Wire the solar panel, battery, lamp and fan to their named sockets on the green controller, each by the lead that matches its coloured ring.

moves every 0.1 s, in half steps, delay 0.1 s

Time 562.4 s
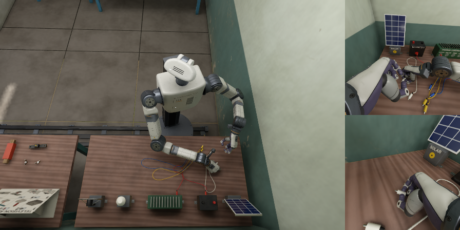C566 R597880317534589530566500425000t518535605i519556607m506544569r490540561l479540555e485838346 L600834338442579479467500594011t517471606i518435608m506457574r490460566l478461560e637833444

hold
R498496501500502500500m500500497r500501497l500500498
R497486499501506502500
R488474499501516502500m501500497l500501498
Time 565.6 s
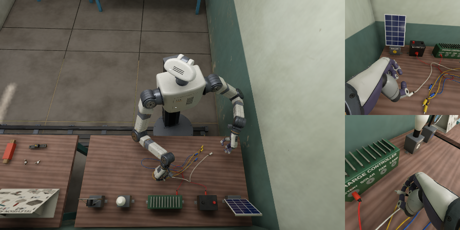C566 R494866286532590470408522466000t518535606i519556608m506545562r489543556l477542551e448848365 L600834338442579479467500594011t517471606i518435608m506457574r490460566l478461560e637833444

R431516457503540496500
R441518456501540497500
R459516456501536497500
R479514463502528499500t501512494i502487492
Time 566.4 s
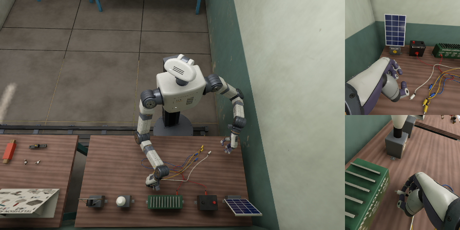C566 R478870273522590462403526504000t518535606i519555608m506545563r489543556l477542551e454847360 L600834338442579479467500594011t517471606i518435608m506457574r490460566l478461560e637833444

R500500500500500500500
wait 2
R499502494
R497502486497500499500e495494491
R498500479
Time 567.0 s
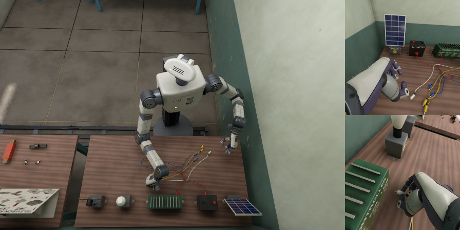C566 R478871273522590462403526505000t518535606i519555608m506545563r489543556l477542551e454846360 L600834338442579479467500594011t517471606i518435608m506457574r490460566l478461560e637833444

R499500476497502499500
R500500478
R500500482
R500500487
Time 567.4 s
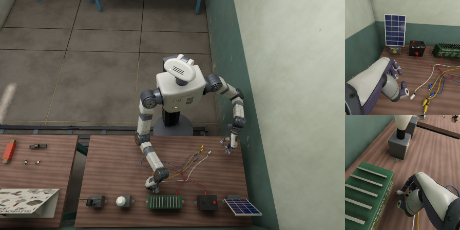C566 R478871268522589460404526505000t518535606i519555608m506545563r489543556l477542551e455845357 L600834338442579479467500594011t517471606i518435608m506457574r490460566l478461560e637833444

R501500488
R501500488
R502500490
R501500488
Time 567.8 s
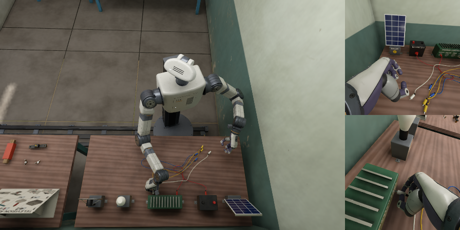C566 R478871266522589460404526505000t518535606i519555608m506545563r489543556l477542551e456844355 L600834338442579479467500594011t517471606i518435608m506457574r490460566l478461560e637833444

R500498487
R499498485t502513493i503487491
R500500482t503516492i504484489
Rt504518490i504482487
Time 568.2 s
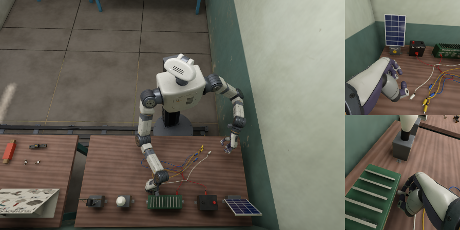C566 R478871264522589460404526505000t517535606i519556608m506545563r489543556l477542551e456843354 L600834338442579479467500594011t517471606i518435608m506457574r490460566l478461560e637833444

Rt504520488i505481485
Rt504522486i505479483
Rt505523485i506478482
hold
R500500491
R499500489
R500500491
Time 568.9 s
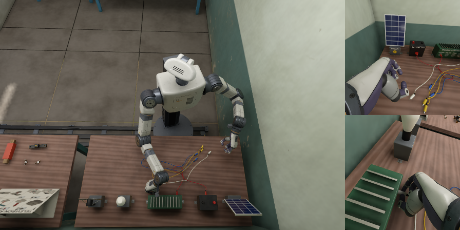C566 R478871264522589460404526505000t517535606i519556608m506545563r489543556l477542551e457843353 L600834338442579479467500594011t517471606i518435608m506457574r490460566l478461560e637833444

R500500496
R499500498
R499500503
hold
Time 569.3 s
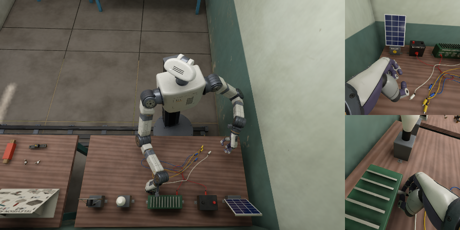C566 R478871264522589460404526505000t517535606i519556608m506545563r489543556l477542551e457843354 L600834338442579479467500594011t517471606i518435608m506457574r490460566l478461560e637833444

hold
R499498498
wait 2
Rt502513493i503487492
Rt501500500i500499500
Rt500498500i500502500
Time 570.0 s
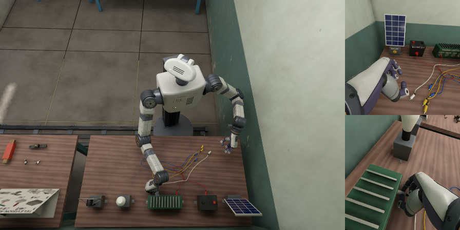C566 R478871264522589460404526505000t517535606i519556608m506545563r489543556l477542551e457843354 L600834338442579479467500594011t517471606i518435608m506457574r490460566l478461560e637833444

R499500498t500496500i499504500
Rt500491501i499510499m500499503r500499502l500499501
Rt500491501i499510499m500499507r501497504l501498505
Rt500497500i499506500m500498507r500499505l501499503
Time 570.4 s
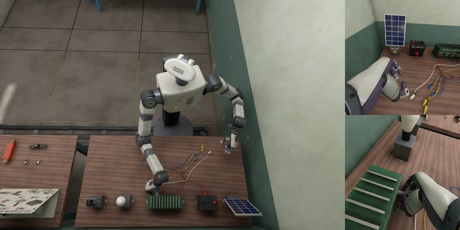C566 R478871263522589460404526505010t517528607i518563608m506544564r489542557l477541552e457843354 L600834338442579479467500594011t517471606i518435608m506457574r490460566l478461560e637833444

Rt500502499i500501500m500500506r500499503l501499505
Rm500500505r500500502l501499504
Rr500500502l501499504
Rr500500502
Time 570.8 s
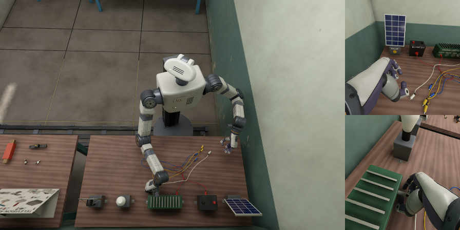C566 R478871264522589460404526505012t517528606i517566608m506543572r490541561l478539557e457843354 L600834338442579479467500594011t517471606i518435608m506457574r490460566l478461560e637833444

Rm500500501r500500502
Rr500500502l500500501
R501498502r500500502
R501492511500496500500r500500502
R505484522498490501500
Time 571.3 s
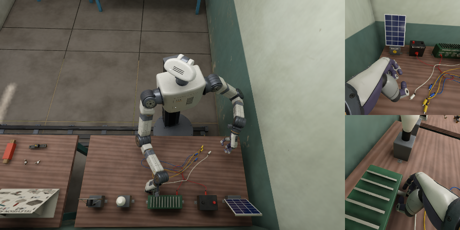C566 R478870264522589460404526505011t517528606i517566608m506543574r490541565l478539560e457843354 L600834338442579479467500594011t517471606i518435608m506457574r490460566l478461560e637833444

R512474537499478503500
R523468549500468504500e462506526
R535466556498460505500
R543472557498460505500
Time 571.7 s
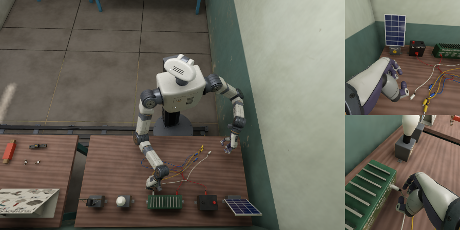C566 R481865272527589463404524489011t517528606i517566608m506543574r490541566l478539560e452845357 L600834338442579479467500594011t517471606i518435608m506457574r490460566l478461560e637833444

R551476557497458504500
R556478552497458504500
R559482550497458504500
R561486550499460503500e487502509
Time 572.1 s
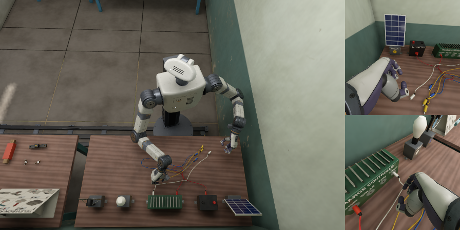C566 R492860283533589470410520461011t517528606i517566608m506543574r490541566l478539560e447846363 L600834338442579479467500594011t517471606i518435608m506457574r490460566l478461560e637833444

R563488549497460504500
R563490544497460504500
R566492545496458502500
R567492544496458502500
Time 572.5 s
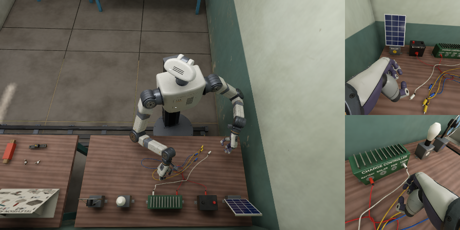C566 R504858293538590478424517438011t517528606i517566608m506543574r490541566l478539560e445846364 L600834338442579479467500594011t517471606i518435608m506457574r490460566l478461560e637833444

R567494544496458502500e500498500
R568496541496458502500e500498496
R567498540496460500500e503498496
R568498541496460500500e507502496
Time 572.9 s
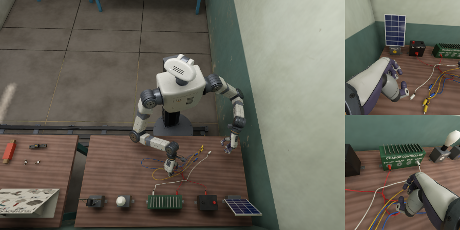C566 R518857302541590487444514418011t517528606i517566608m506543574r490541566l478539560e446846364 L600834338442579479467500594011t517471606i518435608m506457574r490460566l478461560e637833444

R570498541496460500500e511500495
R570500541496458500500e512500492
R570502541496458500500e513500491
R569504539496460500500e516502492
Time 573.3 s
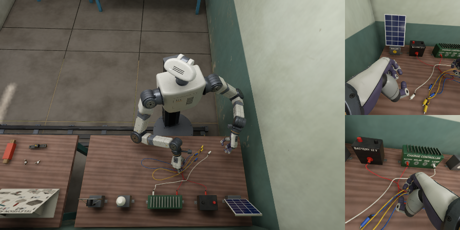C566 R532857310543590496469511405011t517528606i517566608m506543574r490541566l478539560e448846363 L600834338442579479467500594011t517471606i518435608m506457574r490460566l478461560e637833444

R569504539495460498500e518500491
R571506538496458497500e517498489
R572508540496458497500e519498488
R571508538495460498500
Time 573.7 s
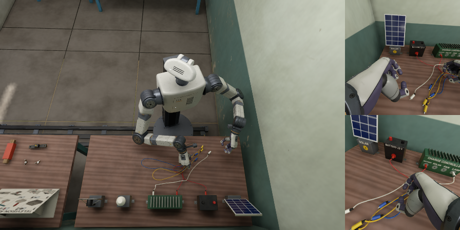C566 R546858318543590506497508400011t517528606i517566608m506543574r490541566l478539560e451847361 L600834338442579479467500594011t517471606i518435608m506457574r490460566l478461560e637833444

R571510538495460498500
R571512538496458497500
R570514536496458497500
R570518536496458497500
